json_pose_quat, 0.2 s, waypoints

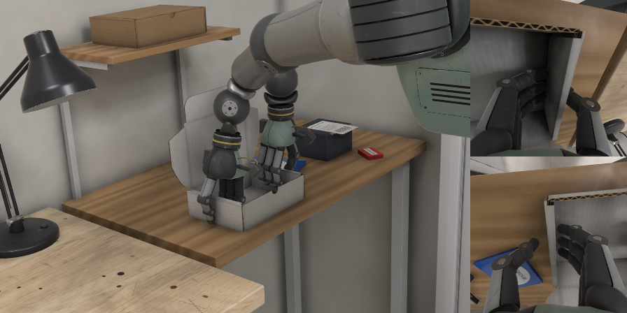R 612 -205 38, 5 0 -100, 0 100 -1, 30, tips 0 -25 145, 23 23 146, 0 23 147, -23 23 147. L 622 8 18, 5 24 -97, 0 97 24, 7, tips 0 15 144, 23 -9 142, 0 -9 143, -23 -10 144. Base. Camera -354 1012 616, 64 -70 -32, -75 -66 -6
{"right": {"position": [0.612, -0.205, 0.038], "rotation": [0.026, -0.001, 1.000, -0.003], "gripper": 0.030, "thumb": [0.000, -0.025, 0.145], "index": [0.023, 0.023, 0.146], "middle": [0.000, 0.023, 0.147], "ring": [-0.023, 0.023, 0.147]}, "left": {"position": [0.622, 0.008, 0.018], "rotation": [0.024, 0.003, 0.992, 0.123], "gripper": 0.007, "thumb": [0.000, 0.015, 0.144], "index": [0.023, -0.009, 0.142], "middle": [0.000, -0.009, 0.143], "ring": [-0.023, -0.010, 0.144]}, "base": [0.000, 0.000, 0.000]}

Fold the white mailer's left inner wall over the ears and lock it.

{"right": {"position": [0.612, -0.204, 0.038], "index": [0.023, 0.022, 0.146], "middle": [0.000, 0.022, 0.147]}, "left": {"position": [0.621, 0.012, 0.010], "rotation": [0.025, 0.004, 0.992, 0.125], "gripper": 0.011, "thumb": [0.000, 0.016, 0.143], "index": [0.023, -0.016, 0.145], "middle": [0.000, -0.015, 0.145], "ring": [-0.023, -0.015, 0.145]}}
